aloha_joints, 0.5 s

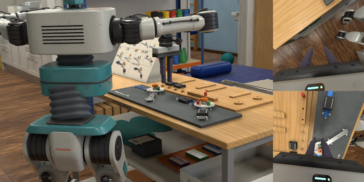R joints 98 68 -104 116 -90 83 1, 402 -316 86, 0 0 -100, -72 69 0, 24. L joints 96 50 -88 104 96 -96 -15, 455 237 161, 0 0 -100, -93 -36 0, 50. Torso joints 340. Base. Camera -1529 -617 522, 94 22 -24, 22 -98 -4
[1.677, 0.873, -1.531, 1.806, 1.667, -1.673, -0.263, 0.39, 1.716, 1.186, -1.809, 2.016, -1.569, 1.449, 0.016, 0.19, 0.340, 0.000, 0.000, 0.000]

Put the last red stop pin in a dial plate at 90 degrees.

[1.677, 0.873, -1.531, 1.806, 1.666, -1.673, -0.263, 0.39, 1.703, 1.519, -1.769, 1.954, -1.591, 1.505, -0.373, 0.19, 0.340, 0.000, 0.000, 0.000]
